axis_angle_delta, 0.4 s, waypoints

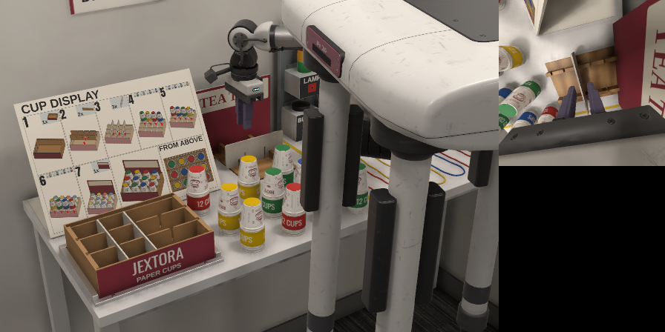R 755 141 120, 1 1 -100, 96 28 1, 22. Base. Camera -855 525 869, 86 -21 -47, -25 -97 -1

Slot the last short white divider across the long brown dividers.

position: -0.1 -1.9 -5.4; rotation: -0.23 0.41 0.88 0.1
base: 0.0 0.0 0.0
